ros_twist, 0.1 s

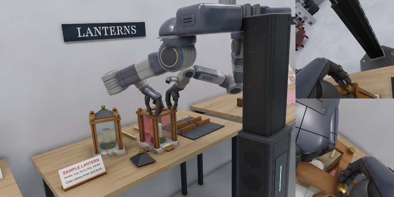R 438 -87 227, 0 0 -100, 100 -8 0, 21, tips 14 29 125, 24 64 125, 6 65 126, -10 43 56, -22 42 51. L 441 44 226, 0 0 -100, 91 41 0, 20, tips 16 -29 125, 24 -64 126, 6 -65 126, -10 -43 56, -22 -42 51. Base. Camera -505 792 591, 78 -59 -23, -62 -78 -8

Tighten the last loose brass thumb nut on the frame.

right_twist: {linear: {x: 0.000, y: 0.000, z: 0.000}, angular: {x: 0.00, y: 0.00, z: 1.65}}
right_gripper: {position: 0.027}
right_thumb: {thumb_x: 0.001, thumb_y: -0.013, thumb_z: 0.001}
right_index: {index_x: 0.000, index_y: 0.009, index_z: 0.000}
right_middle: {middle_x: 0.000, middle_y: 0.000, middle_z: 0.000}
right_ring: {ring_x: 0.000, ring_y: 0.000, ring_z: 0.000}
right_little: {little_x: 0.000, little_y: 0.000, little_z: 0.000}
left_twist: {linear: {x: -0.002, y: 0.004, z: 0.001}, angular: {x: 0.04, y: -0.02, z: 1.54}}
left_gripper: {position: 0.026}
left_thumb: {thumb_x: 0.000, thumb_y: 0.014, thumb_z: 0.004}
left_index: {index_x: 0.001, index_y: -0.016, index_z: 0.003}
left_middle: {middle_x: 0.000, middle_y: -0.017, middle_z: 0.003}
left_ring: {ring_x: 0.000, ring_y: 0.000, ring_z: 0.000}
left_little: {little_x: 0.000, little_y: 0.000, little_z: 0.000}
cmd_vel: {linear: {x: 0.000, y: 0.000}, angular: {z: 0.00}}
